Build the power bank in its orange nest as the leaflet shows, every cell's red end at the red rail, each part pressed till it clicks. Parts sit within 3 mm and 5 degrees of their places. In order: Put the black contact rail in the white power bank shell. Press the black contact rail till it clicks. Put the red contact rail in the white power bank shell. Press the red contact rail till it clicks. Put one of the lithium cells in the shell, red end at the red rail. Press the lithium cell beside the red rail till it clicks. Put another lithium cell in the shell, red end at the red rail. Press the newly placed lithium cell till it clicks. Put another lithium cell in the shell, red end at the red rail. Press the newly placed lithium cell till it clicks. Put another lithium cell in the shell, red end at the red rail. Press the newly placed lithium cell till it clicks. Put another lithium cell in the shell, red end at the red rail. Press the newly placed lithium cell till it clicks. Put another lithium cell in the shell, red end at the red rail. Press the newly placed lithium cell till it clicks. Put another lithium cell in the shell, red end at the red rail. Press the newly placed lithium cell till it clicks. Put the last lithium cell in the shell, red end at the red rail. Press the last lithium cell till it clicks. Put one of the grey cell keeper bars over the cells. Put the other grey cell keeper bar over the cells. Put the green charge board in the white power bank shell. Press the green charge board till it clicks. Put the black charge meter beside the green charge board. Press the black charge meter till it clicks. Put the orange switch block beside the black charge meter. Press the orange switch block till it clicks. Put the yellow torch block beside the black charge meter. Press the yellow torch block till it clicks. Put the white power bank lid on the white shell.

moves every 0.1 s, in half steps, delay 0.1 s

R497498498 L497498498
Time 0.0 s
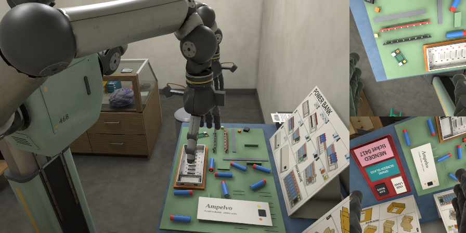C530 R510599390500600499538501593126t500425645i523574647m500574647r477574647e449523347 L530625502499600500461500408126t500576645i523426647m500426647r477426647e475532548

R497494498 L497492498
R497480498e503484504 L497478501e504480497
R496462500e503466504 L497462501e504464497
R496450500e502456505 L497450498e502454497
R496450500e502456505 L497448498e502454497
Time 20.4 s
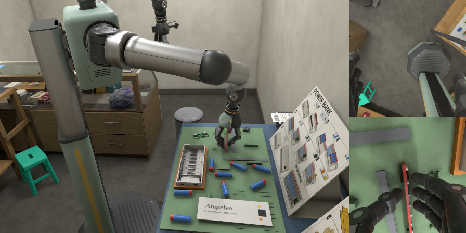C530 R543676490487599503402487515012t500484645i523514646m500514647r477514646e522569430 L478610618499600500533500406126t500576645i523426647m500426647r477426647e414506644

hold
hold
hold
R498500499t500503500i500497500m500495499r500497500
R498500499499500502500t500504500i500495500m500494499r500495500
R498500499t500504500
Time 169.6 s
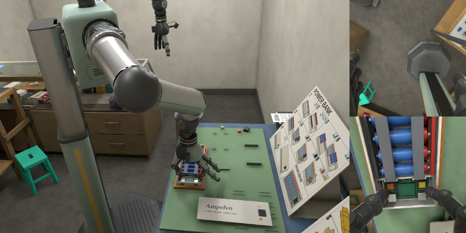C530 R503674440500600500599500486051t500463645i523601630m500533646r477599632e476561383 L478610618499600500533500406126t500576645i523426647m500426647r477426647e415505644

R491484500500500504500i500501499m500506500r500503497
R480480503500500509500m500506500r500501499
R468488505501502514500m500501500
R461498504503502520500m500498500
R464504503501500519500
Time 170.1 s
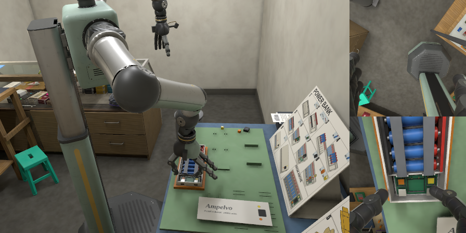C530 R498671440492600501599508485057t500463645i523602629m500538646r477603629e475561383 L478610618499600500533500406126t500576645i523426647m500426647r477426647e415505644

R474508502501500514500
R484510500
R493508501
R496510500
R497512501
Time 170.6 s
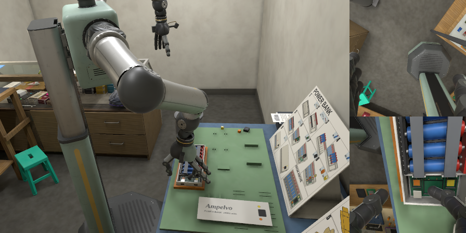C530 R494673441483599502597517485055t500463645i523602629m500536646r477603629e478562384 L479610618499600500533500406126t500576645i523426647m500426647r477426647e415505644

R500510500
R497508501
hold
Rm500502502
Rm500503502
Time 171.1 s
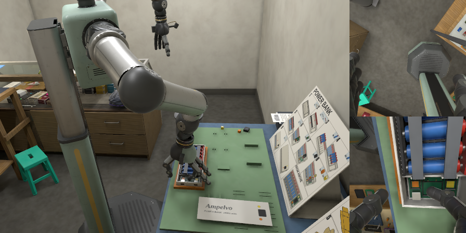C530 R494674440485599501598516485054t500463645i523602629m500534645r477603629e478562384 L478610618499600500533500406126t500576645i523426647m500426647r477426647e416505644

hold
R497502501501498503500t500501500m500500502
R502480505501492503500t500505500m500496501
R510460515500480504500t500508500m500493501
R525464530498458503500t500504500m500497500
R538480544496436503500t500504500i500498502m500494499r500498502e585512545
R543490551496426503500t500501500i500501500m500499500r500499500e597512560
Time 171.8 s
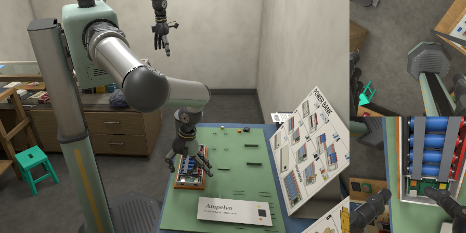C530 R497669444483599498599517502044t500468645i523602629m500530647r477603629e482563387 L478610618499600500533500406126t500576645i523426647m500426647r477426647e415505644

R547492551496422503500t500504500m500496500e592510565
R543494551498424503500t500505500m500496500e587502573
R541492550498426503500t500501500m500499500e584478576
R542490548499424502500t500504499i500499500m500494499r500503497e576470581
R544492549498424503500t500501500i500501499m500499500r500504496e570468584
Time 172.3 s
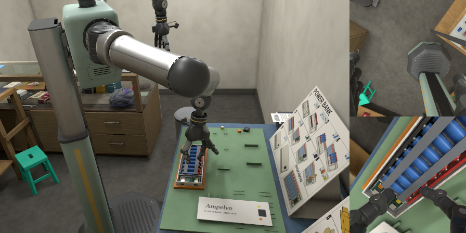C530 R508667456486598486578520559036t500471645i523602630m500526646r477598633e506563405 L479610618499600500533500406126t500576645i523426647m500426647r477426647e415505644

R544494549498424503500t500502500m500498500e555476578
R544494549500424504500t500505499i500501499m500494499r500503497e544486570
R542494548500426504500t500500501i500503497m500500501r500505496
R543496547500424504500t500500501m500502501
R545494548500424504500t500499501
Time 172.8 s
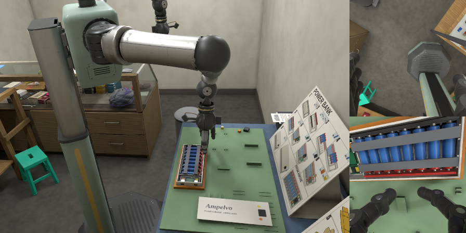C530 R521665470496597477512523597028t500475644i523599632m500521646r477598634e520557424 L478610618499600500533500406126t500576645i523426647m500426647r477426647e415505644

R542496548499424506500m500502500
R544498549499422506500e521488557
R543500547499424506500e517486555
R543500547497424505500
R543500547496424507500
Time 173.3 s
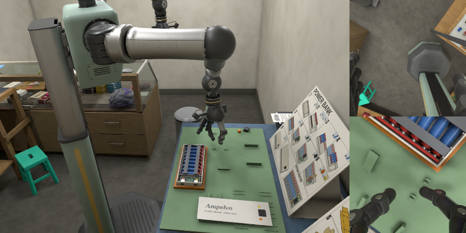C530 R532665482506597477451523584032t500474645i523599632m500524647r477602630e526555439 L478610618499600500533500406126t500576645i523426647m500426647r477426647e415505644

R543500547496424507500
R544502545498424508500
R546504546500424509500
R544504545500426509500
R544502545501424510500
